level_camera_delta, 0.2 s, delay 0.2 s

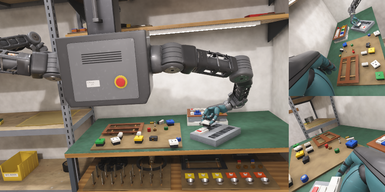R 321 451 1296, -59 64 -49, -64 -1 77, 26, tips 15 18 124, 14 72 125, 6 45 63, -10 43 56. L -488 119 1311, -1 100 1, -92 0 -40, 96, tips 15 12 123, 21 -106 124, 4 -106 125, -13 -107 122. Base. Camera 538, -2 21 98, 100 8 0

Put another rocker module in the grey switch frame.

R498521501500500500485t500513498i502486497m500500501r500499501 B500500500
